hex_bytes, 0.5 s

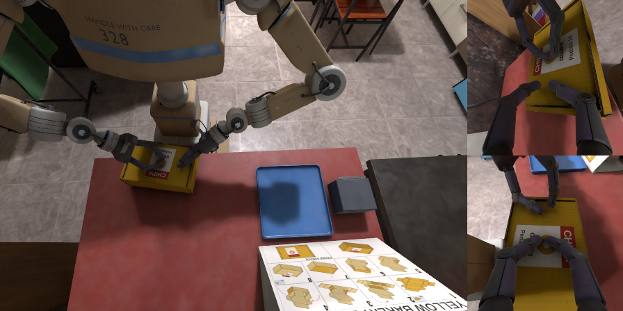R -217 703 258, 73 68 -11, -15 -1 -99, 6, tips 0 -14 147, 0 9 147. L -141 697 253, -76 50 -42, 2 66 75, 13, tips 0 14 145, 0 -15 147. Base. Camera 800, 4 93 37, 100 -5 0

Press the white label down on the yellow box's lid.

8178CE81285A8077B1FFF80083F7EB80080C7FC7A778784D8447B47C1D3980081780A800800800800800800
